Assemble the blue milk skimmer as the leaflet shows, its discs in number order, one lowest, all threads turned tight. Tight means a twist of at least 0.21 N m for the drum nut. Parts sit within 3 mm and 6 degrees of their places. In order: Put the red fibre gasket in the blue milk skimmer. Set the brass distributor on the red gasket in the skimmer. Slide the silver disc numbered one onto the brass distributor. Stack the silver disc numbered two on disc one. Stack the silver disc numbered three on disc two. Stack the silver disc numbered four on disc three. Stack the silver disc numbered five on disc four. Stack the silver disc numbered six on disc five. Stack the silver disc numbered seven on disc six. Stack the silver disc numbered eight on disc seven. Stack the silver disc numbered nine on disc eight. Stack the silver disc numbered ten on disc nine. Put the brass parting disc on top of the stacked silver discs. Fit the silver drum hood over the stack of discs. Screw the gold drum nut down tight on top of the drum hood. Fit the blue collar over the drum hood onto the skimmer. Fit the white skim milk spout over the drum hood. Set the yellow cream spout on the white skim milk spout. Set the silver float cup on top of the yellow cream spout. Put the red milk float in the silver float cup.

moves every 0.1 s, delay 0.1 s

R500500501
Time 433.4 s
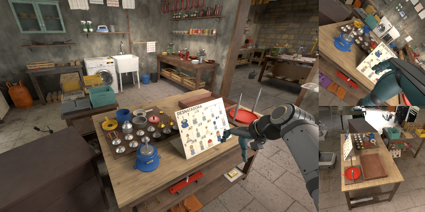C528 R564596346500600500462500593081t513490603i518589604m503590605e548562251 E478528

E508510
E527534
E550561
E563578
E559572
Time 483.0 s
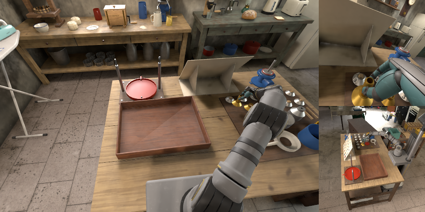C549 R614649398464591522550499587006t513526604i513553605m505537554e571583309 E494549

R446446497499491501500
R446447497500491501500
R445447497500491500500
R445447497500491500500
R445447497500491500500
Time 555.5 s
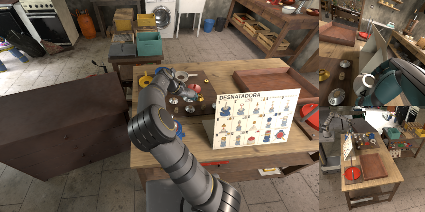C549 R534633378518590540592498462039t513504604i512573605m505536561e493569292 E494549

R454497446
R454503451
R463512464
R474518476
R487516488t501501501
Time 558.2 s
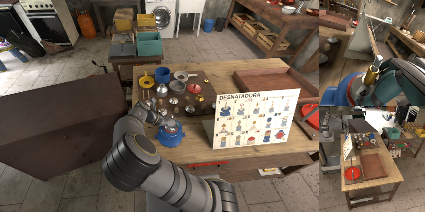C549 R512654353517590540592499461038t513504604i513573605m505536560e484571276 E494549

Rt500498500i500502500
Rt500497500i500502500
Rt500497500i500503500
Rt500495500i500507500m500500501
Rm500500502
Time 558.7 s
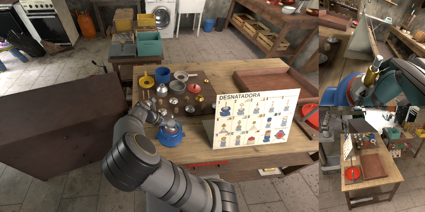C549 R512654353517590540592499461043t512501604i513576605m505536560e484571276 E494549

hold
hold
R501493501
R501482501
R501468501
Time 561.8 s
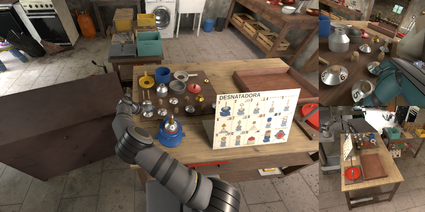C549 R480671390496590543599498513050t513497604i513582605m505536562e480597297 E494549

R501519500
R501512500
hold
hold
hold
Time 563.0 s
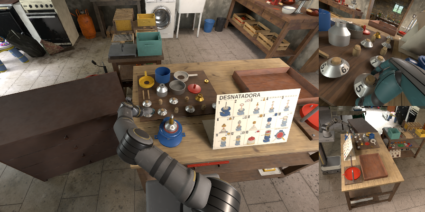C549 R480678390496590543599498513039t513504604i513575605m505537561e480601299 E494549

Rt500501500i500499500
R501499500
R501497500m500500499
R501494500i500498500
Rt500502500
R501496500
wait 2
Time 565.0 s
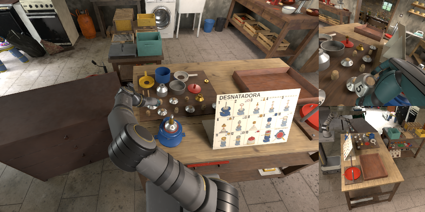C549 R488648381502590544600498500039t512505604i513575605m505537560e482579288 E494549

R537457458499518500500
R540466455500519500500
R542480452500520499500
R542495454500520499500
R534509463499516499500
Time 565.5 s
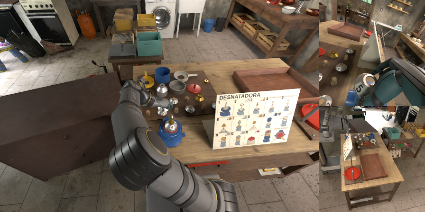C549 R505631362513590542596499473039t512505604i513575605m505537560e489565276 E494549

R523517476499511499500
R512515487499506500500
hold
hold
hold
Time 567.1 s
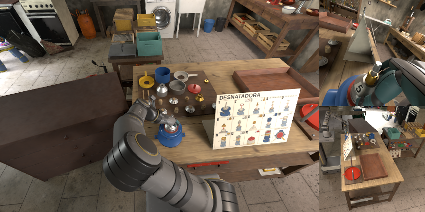C549 R512651353518590539592498461039t512504604i513574605m505537560e484570276 E494549

hold
hold
hold
Rt500501500i500499500
Rt500501500i500499500
Rt500499500i500501500
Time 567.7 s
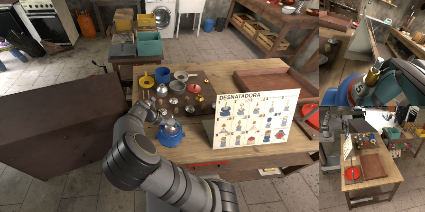C549 R512653353518590539592498461039t512504604i513575605m505537560e484571277 E494549

Rt500498500i500502500
Rt500497500i500503500
Rt500497500i500504500
Rt500495500i500505500m500500501
hold
Rm500500502
hold
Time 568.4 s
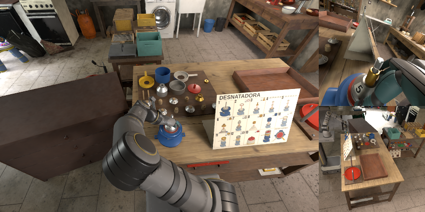C549 R512653353518590539592498461049t512498604i513581605m505536561e484571277 E494549

R501493500t500499500
R501480500
R501465500
R501452501
R498448505500498500500
R493450514500494500500
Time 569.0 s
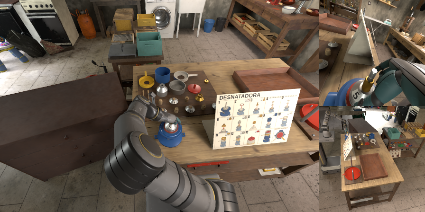C549 R512644353518590539592498462050t512497604i513581605m505536562e487567274 E494549

R486467527500489500500
R478492541500483500500
R472515551500479499500
R468528556501476500500
R467533557501475500500
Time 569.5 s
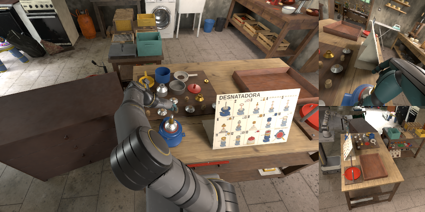C549 R506633364512590541597498477050t512497604i513581605m505536562e489566277 E494549

R467534557501474501500
R467534558501474501500
R467534558501474501500
R467534558501475501500
R467535558501475501500
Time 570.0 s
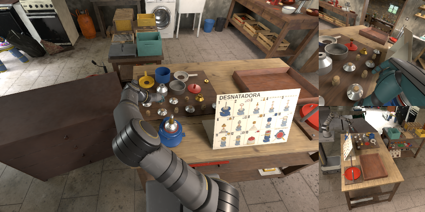C549 R492646388497590543599497511050t512497604i513581605m505536562e484578291 E494549

R469538554501476501500
R473542549501478501500
R479544537501483501500
R487543524500489501500
R493534513500494501500
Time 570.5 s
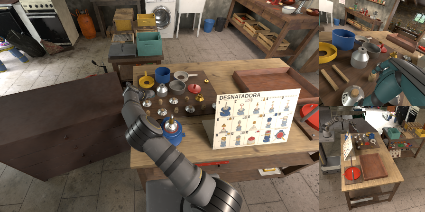C549 R479662408485590540591497541050t512497604i513581605m505536562e487595306 E494549

R498521505
hold
hold
hold
hold
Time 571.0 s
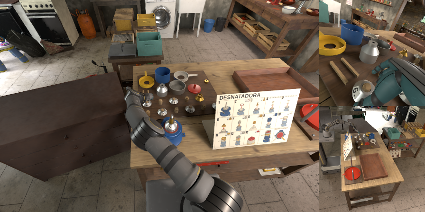C549 R477671411482590539589498546050t512497604i513581605m505536562e488602310 E494549

R501508501
R502516501
R502521500
R502518500
R501512500
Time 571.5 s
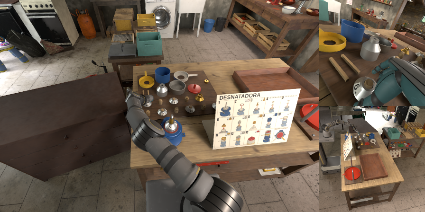C549 R477676411482590539589498546050t512497604i513581605m505536562e488605310 E494549

hold
hold
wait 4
R501499499
hold
hold
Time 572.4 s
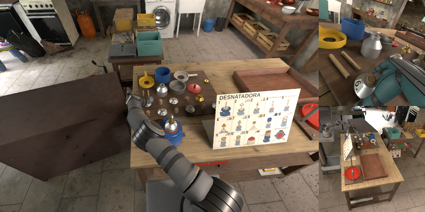C549 R477678412482590539589498546050t512497604i513581605m505536562e489607311 E494549

R501499500
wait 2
Rt500505500i500495500
hold
Rt500505500i500495500
Rt500505500i500496500
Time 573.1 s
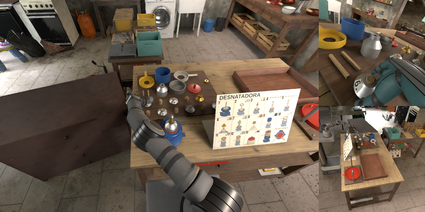C549 R477678411482590539589498546042t512502604i513576605m505536562e489607310 E494549

Rt500502500i500498500
Rt500502500i500498500m500500499
Ri500499500m500501500
Rt500502500i500498500m500500499
R501498500m500500499
R501495500i500498500
R501494500m500500499
R501495500t501502500i500498500m500500499
hold
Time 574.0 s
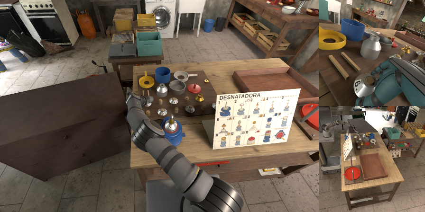C549 R477677411482590539589498546039t512504604i513574605m505537561e488606310 E494549

hold
Rt500502500
hold
R501497500
R501486500
R501472499
R504458495500502500500
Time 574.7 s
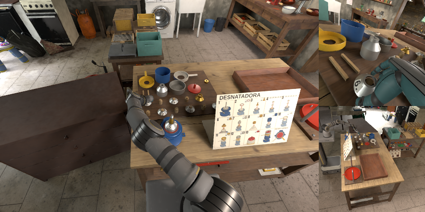C549 R477674411482590539589498546039t513504604i513574605m505537560e488605310 E494549

R508450487500505500500
R516448474500511500500
R523450462500516500500
R528454453500521500500
R532457448500523500500
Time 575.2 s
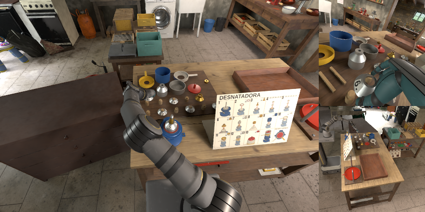C549 R482655403486590542594498535039t513504604i513574605m505537560e486590303 E494549

R533458446500524500500
R533459446499524499500
R533460446499524499500
R533462445499524499500
R534467444499525499500
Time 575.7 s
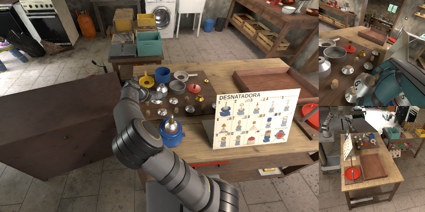C549 R495638382500590544600498504039t513504604i513574605m505537560e486574287 E494549

R535474442499526499500
R535486443499526500500
R534497446500525500500
R527509457500520499500
R519517471500514499500
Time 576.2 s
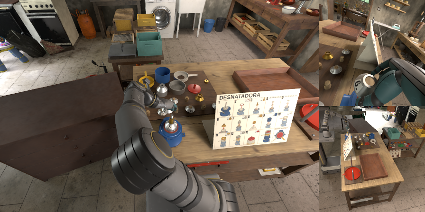C549 R509631359514590542595499470039t513504604i513574605m505537560e491563274 E494549

R510515485
R505509494
hold
R502501500499501500500
hold
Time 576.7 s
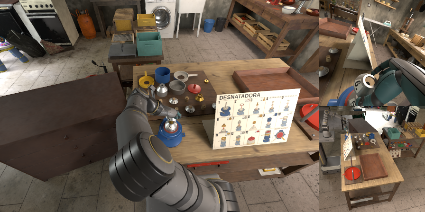C549 R512635353518590540592498462039t513504604i513574605m505537560e490563272 E494549

R501500501
hold
R501504501
R501511501499500501500
R501520501
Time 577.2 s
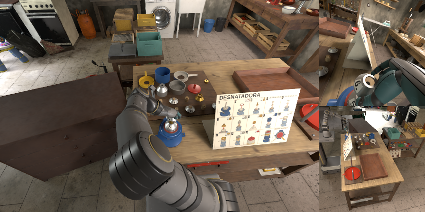C549 R512636353519590539592498461039t513504604i513574605m505537560e490563272 E494549

R500526501
R501529501
R501529500
R501526500
R501521500
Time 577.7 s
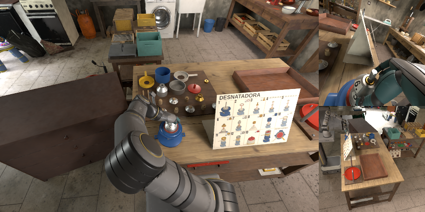C549 R512647353518590539592498461039t513504604i513574605m505537560e487567275 E494549

R501515500t499502500
hold
hold
hold
hold
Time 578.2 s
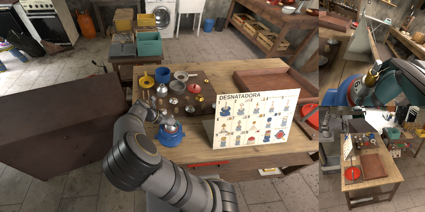C549 R512652353518590539592498461039t512504604i513574605m505537560e485570276 E494549

Rt500501500i500499500
Rt501500500i500501500
Rt500499500
Rt500498500i500502500
Rt500497500i500503500
Rt500495500i500505500
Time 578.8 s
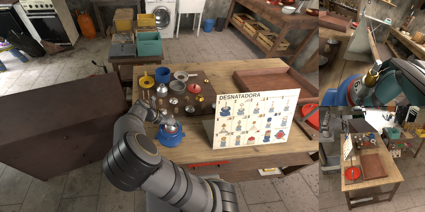C549 R512652353518590539592498461040t512503604i513575605m505537560e485570276 E494549

Rt500495500i500506500m500500501
Rm500500502
hold
Rt501499500
R501493501
R501480501
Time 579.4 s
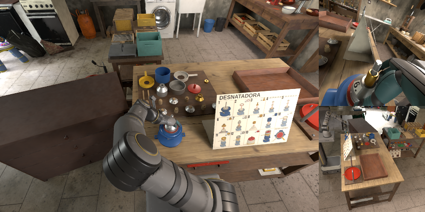C549 R512652353518590539592498461050t512497604i513582605m505537562e485570276 E494549

R501464501
R501451501
R499452507500497500500
R496462519500493500500
R493484533500488499500
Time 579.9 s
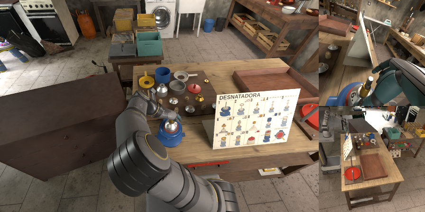C549 R512638354517590539592499462050t513497604i513582605m505537562e489564273 E494549

R490510545500483499500
R489531552500480499500
R488543556501479500500
R488548556501479500500
R488549556501479501500
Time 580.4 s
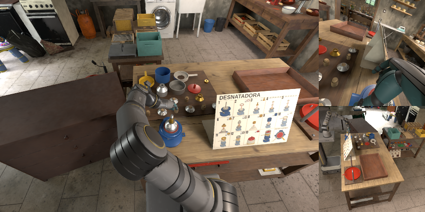C549 R508641370510590541598497482050t513497604i513582605m505537562e487570282 E494549

R488551552501480501500
R490553546501482501500
R492552534501486501500
R496548522501491501500
R498536511501495501500
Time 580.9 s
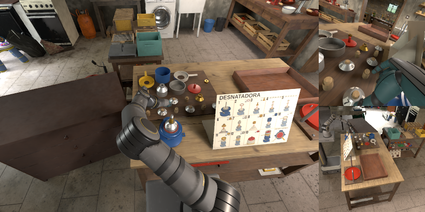C549 R503661390499590543600497508050t513497604i513582605m505537562e484584296 E494549

R500522504
hold
hold
hold
hold
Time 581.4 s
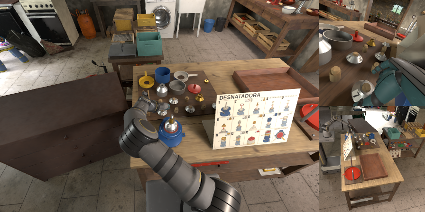C549 R502671393497590544599498512050t513497604i513582605m505537562e483591300 E494549

R501508501
R501516501
R501521501
R501519500
R501512500
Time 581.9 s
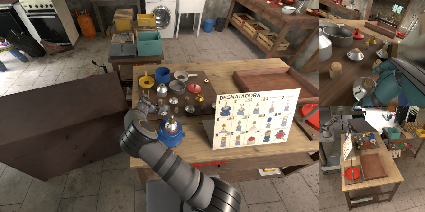C549 R502675393497590544599498512050t513497604i513582605m505537562e483593301 E494549

hold
R500502500
hold
hold
hold
Rt500506500i500495500
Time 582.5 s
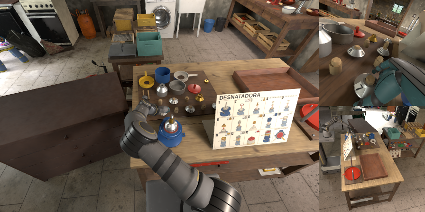C549 R502678393497590544599498512050t513497604i513582605m505537562e483595301 E494549

hold
Rt500506500i500495500
Rt500505500i500495500
Rt500503500i500498500
Rt500503500i500498500m500500499
Ri500498500m500500498
hold
R501498500t500502500i500497500
R501495500
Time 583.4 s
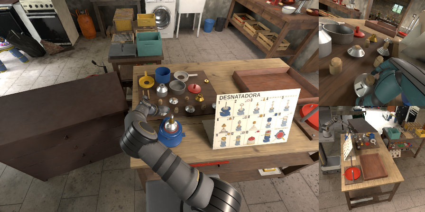C549 R502678393497590544599498512038t513505604i513575605m505537560e483595301 E494549

R501494500
R501495500i500498500
hold
hold
hold
R501488500
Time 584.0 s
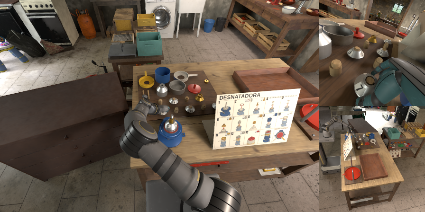C549 R502676393497590544599498512038t513505604i513574605m505537560e483594301 E494549

R501476500
R502461498
R502452494500502500500
R504445487500505500500
R506442478500508500500
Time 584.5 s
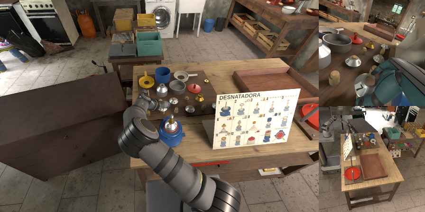C549 R503664392497590544599498511038t513505604i513574605m505537560e484588298 E494549

R508442471500511500500
R509443466499513500500e511462471
R510445462499515500500
R511448459499516500500
R513456453500519500500
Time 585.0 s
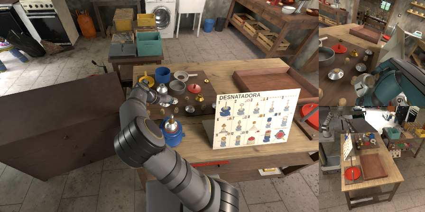C549 R506641380503590544600498496038t513505604i513574605m505537560e487572287 E494549

R514467447500521500500
R514482444499522499500
R514496445499521499500
R511509458499517499500
R508517472500512500500
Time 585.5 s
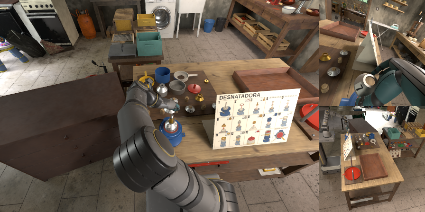C549 R511631359515590541595498469038t513505604i513574605m505537560e491563275 E494549

R505515486
hold
R501503498499501500500
hold
R501500501
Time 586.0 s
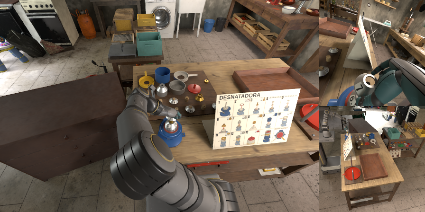C549 R512635353518590540592498461038t513505604i513574605m505537560e491563272 E494549

hold
R501504501
R501511501
R501519501
R501525501
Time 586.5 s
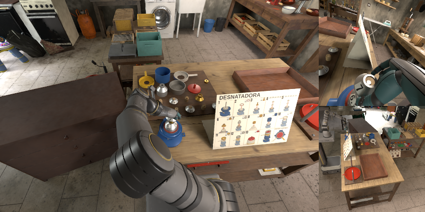C549 R512637353518590539592498461038t513505604i513574605m505537560e490563273 E494549

R501527501
R500527500
R501524500
R501520500
R501514500
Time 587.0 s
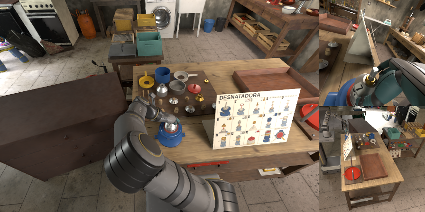C549 R512648353519590539592498461038t513505604i513574605m505537560e486568275 E494549

R501508500
hold
hold
hold
hold
